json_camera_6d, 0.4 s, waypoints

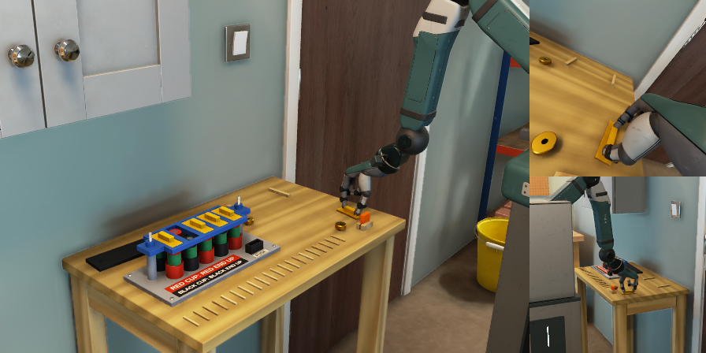R 213 74 1530, -23 95 22, -54 -31 78, 19, tips 14 22 124, 15 68 125, 7 44 65. Base. Camera 628, 2 -93 -35
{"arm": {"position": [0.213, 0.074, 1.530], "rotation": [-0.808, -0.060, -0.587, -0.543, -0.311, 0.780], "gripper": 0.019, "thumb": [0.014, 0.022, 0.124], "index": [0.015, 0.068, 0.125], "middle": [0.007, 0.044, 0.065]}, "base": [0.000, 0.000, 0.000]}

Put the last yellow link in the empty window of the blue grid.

{"arm": {"position": [0.215, 0.077, 1.531], "rotation": [-0.783, -0.493, -0.380, -0.216, -0.357, 0.909], "gripper": 0.004, "thumb": [0.017, 0.030, 0.123], "index": [0.016, 0.062, 0.124], "middle": [0.007, 0.045, 0.065]}, "base": [0.000, 0.000, 0.001]}
